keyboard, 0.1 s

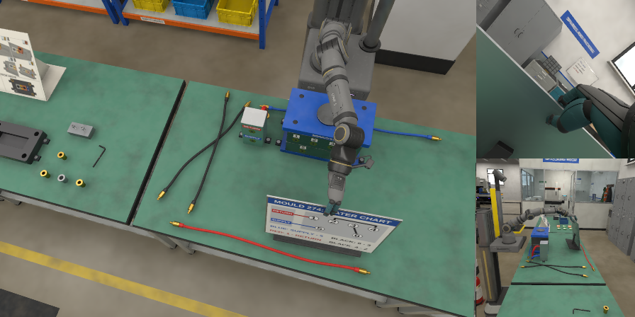R 196 975 265, -14 91 -40, -30 -42 -86, 0, tips 12 33 104, 18 44 105, 3 46 105. Base. Camera 1268, -6 91 41, 100 7 0

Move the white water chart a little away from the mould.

> d1 f5
